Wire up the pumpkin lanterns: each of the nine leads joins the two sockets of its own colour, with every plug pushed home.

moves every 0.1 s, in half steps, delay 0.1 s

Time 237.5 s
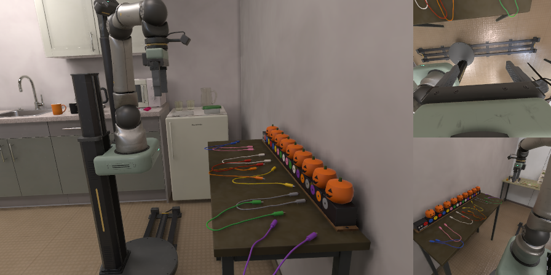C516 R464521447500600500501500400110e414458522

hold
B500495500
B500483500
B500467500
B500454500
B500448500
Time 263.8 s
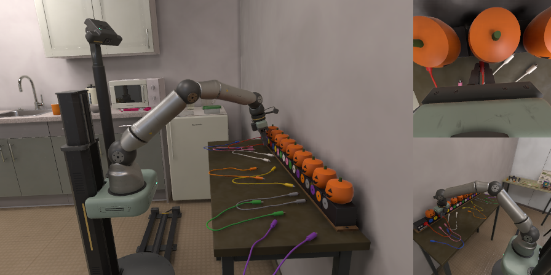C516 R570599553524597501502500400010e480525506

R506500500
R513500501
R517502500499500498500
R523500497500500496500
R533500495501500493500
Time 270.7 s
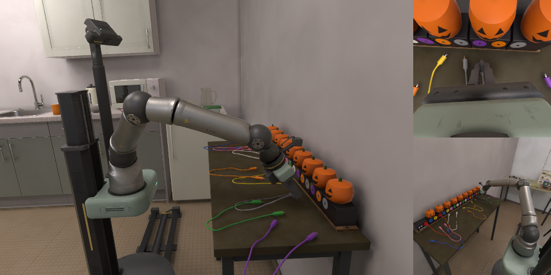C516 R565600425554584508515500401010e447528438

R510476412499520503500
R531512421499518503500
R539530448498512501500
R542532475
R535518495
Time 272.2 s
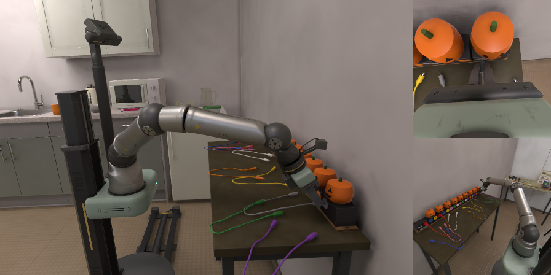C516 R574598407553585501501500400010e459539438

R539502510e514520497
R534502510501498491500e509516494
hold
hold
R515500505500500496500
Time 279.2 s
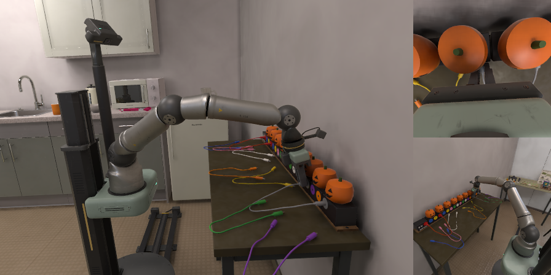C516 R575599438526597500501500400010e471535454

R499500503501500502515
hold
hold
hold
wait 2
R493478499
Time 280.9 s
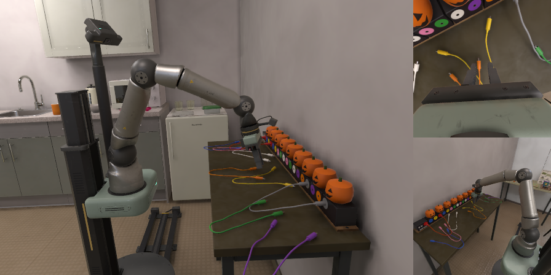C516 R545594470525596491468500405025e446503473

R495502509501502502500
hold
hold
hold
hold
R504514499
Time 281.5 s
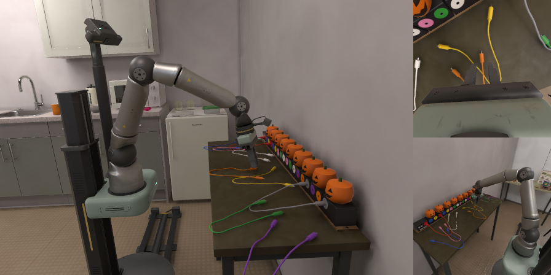C516 R542594472524597490465500406025e445502475

R508530499502498499500
R514546497
R513552495
R511544496
R506530498
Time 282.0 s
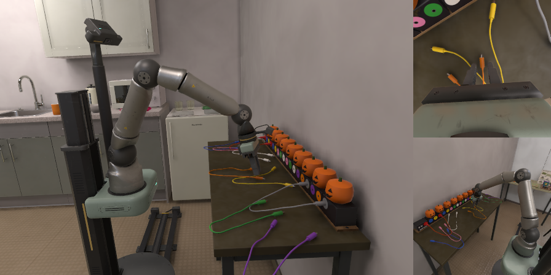C516 R545603472524597492465501406025e450505473

R504516499
hold
hold
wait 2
R500500500500500500475
hold
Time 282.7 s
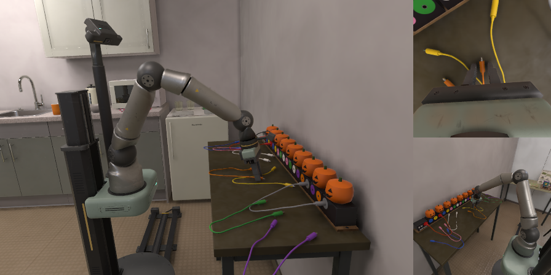C516 R546608471525597491465501406025e452507472

hold
hold
hold
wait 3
R494480502
R490456502
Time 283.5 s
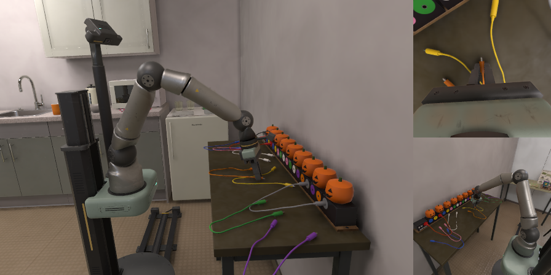C516 R546608471525597492465501406010e452507472

R492434497500496500500e468484502
R504428483500490500500e475490491
R531450455501478502500
R562480430501468502500
R578502415501464502500
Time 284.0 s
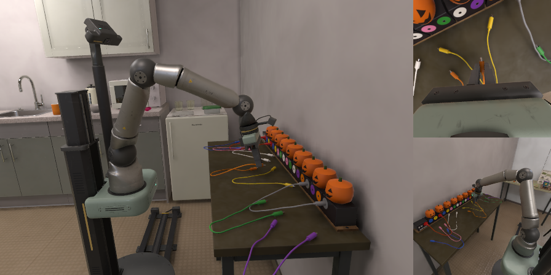C516 R547592467525597493474500404010e447505470

R577506417500464500500
R569522440499472498500
R559536465497484499500
R548530485497494499500
R539518495
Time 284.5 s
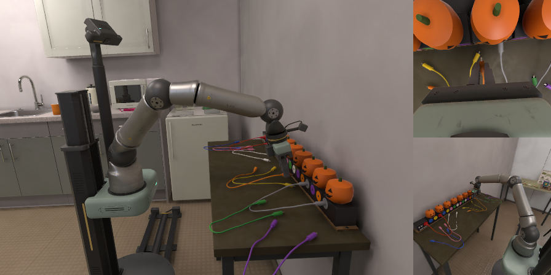C516 R566596449525597501501500400010e463523457

R522506500
R507502501500500500500
hold
hold
R507500501
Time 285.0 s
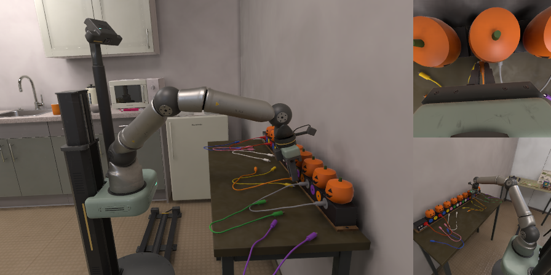C516 R571599449525597501502500400010e468528457

R513500501
R519502503499500498500
R521500504500500496500
R532500504501500493500
R540502508501500491500
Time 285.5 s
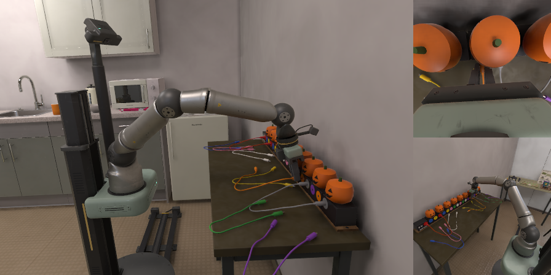C516 R573599449524597500501500400010e470530458

hold
R531502507500498489500
hold
hold
R515502505500500494500e497502493
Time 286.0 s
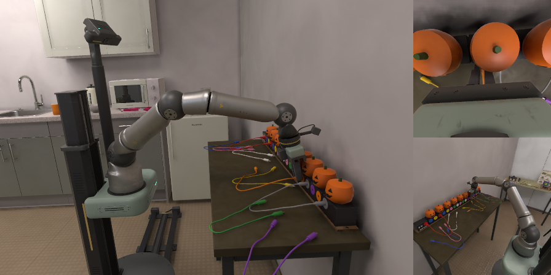C516 R575599449524597500502500400010e472532458

R503500501501500497500e493498492
R498500501
hold
hold
R499500503501500502515
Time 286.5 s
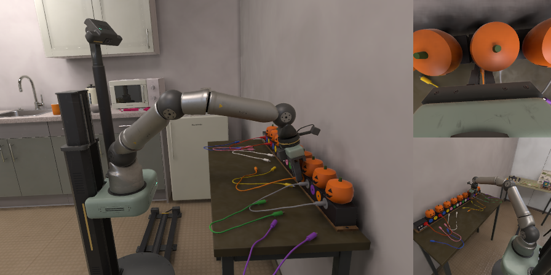C516 R575599449526597500502500400010e470531457

hold
hold
hold
hold
hold
R496480500
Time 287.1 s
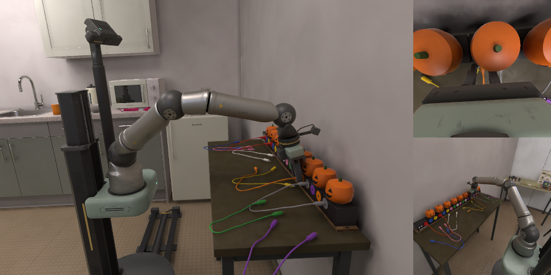C516 R574599449525597501501500400025e470531457

R488462503500496500500
R474460521499480496500
R464472538500464494500
R460486551501454493500
R462500556503448492500
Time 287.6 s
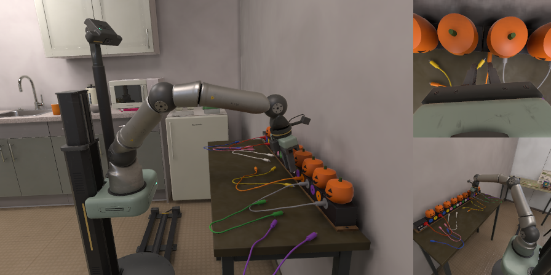C516 R568591455528596505520500402025e464524457

R461508559505446491500e459490469
R460506557505448491500e462496466
R460508557506448493500
R459508560506446493500
R459508558508448493500
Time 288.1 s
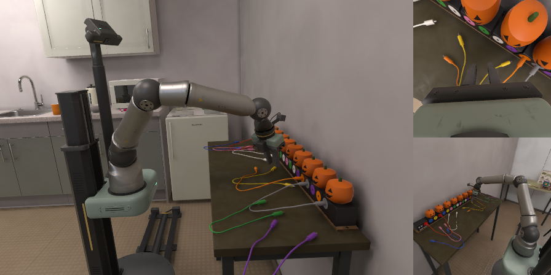C516 R558593471528593523565500424025e453521450

R457506558509448494500
R458506556507450497500
R461506552507452497500
R471506540507464497500
R480504525506476498500
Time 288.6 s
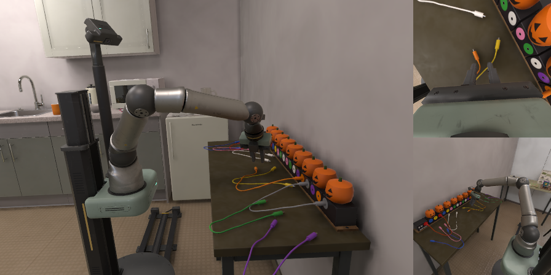C516 R546595486517590540592500462025e450525442

R490502513502488499500
R497500503501496502500
hold
R500500500
R501502502
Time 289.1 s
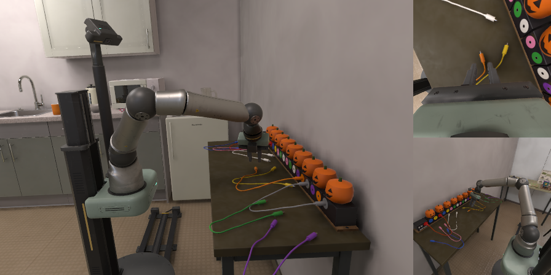C516 R544595488514589543595500469025e450527441

R503514507
R505528513e511516496
R506542521
R507548523
R506542521
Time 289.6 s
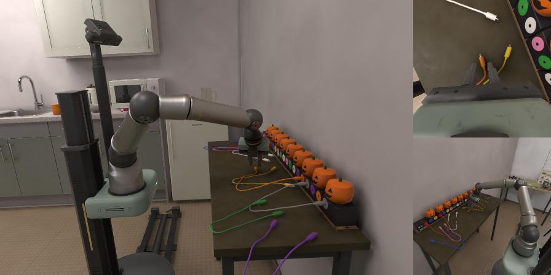C516 R546602492514589543595500469025e452529440

R505530513
R503514507
hold
hold
R499500498500498500500
hold
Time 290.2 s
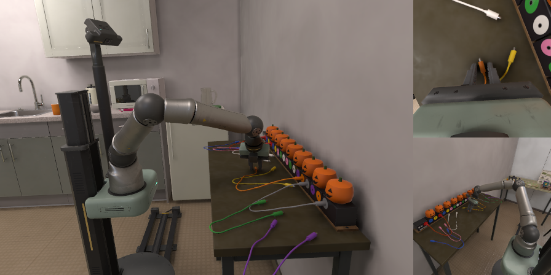C516 R547607494514589543595500469025e456532441

R500500500500500500475
hold
hold
hold
hold
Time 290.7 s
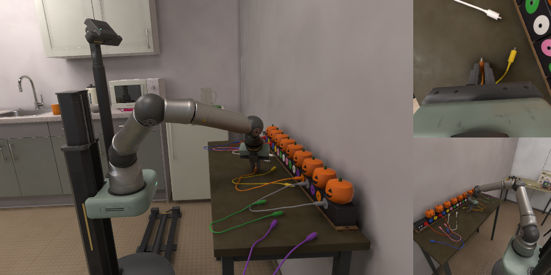C516 R547607494513589543595500470011e456532441

hold
R497484493
R494464481
R494444468500502500500
R495436457500508500500
R505448433500522500500
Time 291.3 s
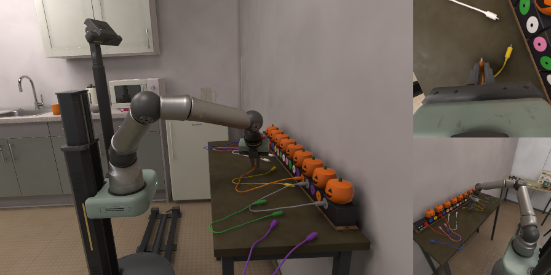C516 R546600490514589543595500469010e452529441

R517468413500536500500
R526486403500546500500e475490493
R529496402500552500500e483494494
R531502401500552500500
R531502399498552501500
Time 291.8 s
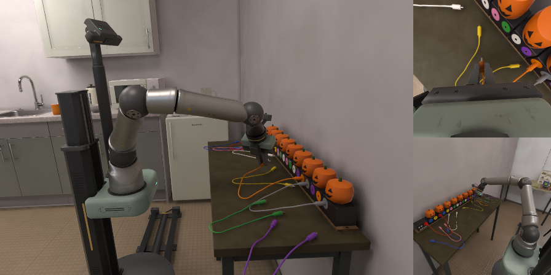C516 R550592467527589536579501438010e445525439

R531500399498552501500
R531500399497552499500
R529500400497552499500
R527500401500552500500
R529502400500552500500e524514501
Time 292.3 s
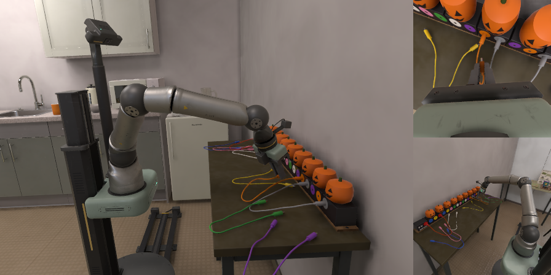C516 R558592439541589518540500408010e446524441

R530506404498548501500
R534522428498536501500
R539534456500522500500
R539530480500510500500
R533516495
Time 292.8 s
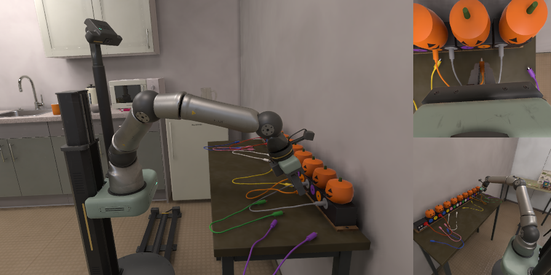C516 R567596418544590502503501400010e455531442

R518506501
R507502501
hold
hold
R506500500500502500500
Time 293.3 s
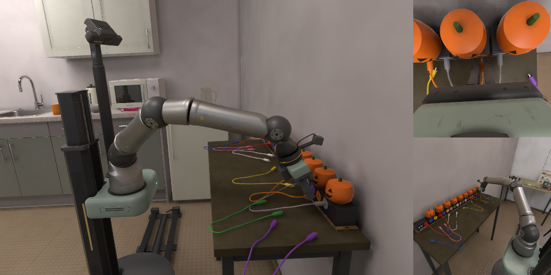C516 R572599417544590501502500400010e460534442

R513500501
R519500503499500498500
R521500504499500496500
R533500506499500492500
R542500509500500489500
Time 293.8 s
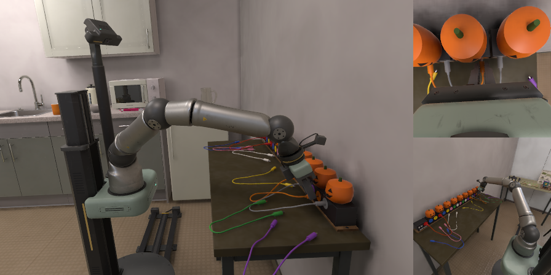C516 R574598417543590500501500400010e463536443

R538502508
hold
R532502509
hold
R529502508
R515502505500498496500
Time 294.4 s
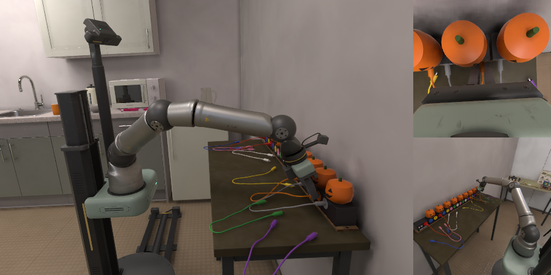C516 R575598417544590500501500400010e464537444

R503500501501498497500
R498500501502500499500
R498500501500500500500
hold
hold
R498500501500500500515
